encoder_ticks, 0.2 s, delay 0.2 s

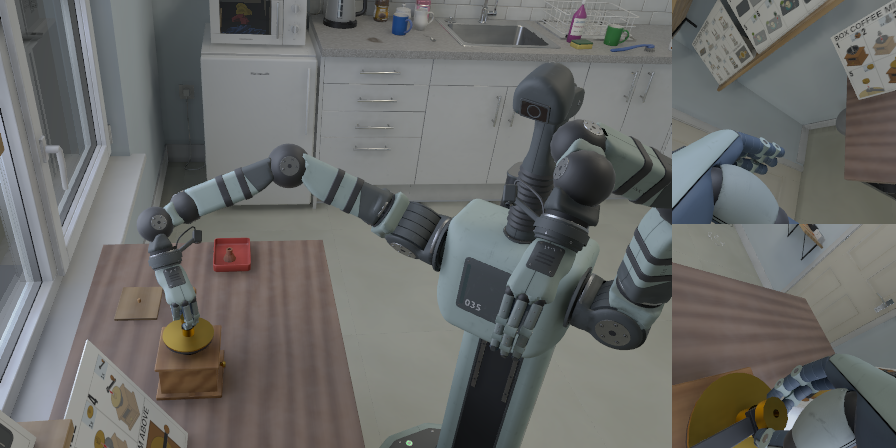R joints 143 54 -15 62 -25 -75 -90, 452 -513 167, 0 1 -100, 39 92 1, 20, tips 11 21 104, 21 54 105, 6 54 105, -8 34 51. L joints 170 10 52 74 75 -48 -33, 451 108 505, 0 0 -100, -100 0 0, 81, tips 13 10 103, 18 -89 104, 3 -89 105, -11 -90 102. Torso joints 647. Base. Camera 1088 230 1023, -71 -45 -54, -57 82 7
3675,2661,1872,2754,1765,1194,1023,20,11,21,104,21,54,105,6,54,105,-8,34,51,3978,2157,2637,2894,2900,1503,1669,81,13,10,103,18,-89,104,3,-89,105,-11,-90,102,647,0,0,2048

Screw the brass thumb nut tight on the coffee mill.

3923,2557,1652,3102,1902,1674,1316,5,16,40,99,19,45,102,5,48,102,-8,34,48,3977,2158,2636,2895,2900,1504,1669,81,13,10,103,18,-89,104,3,-89,105,-11,-90,102,647,0,0,2048
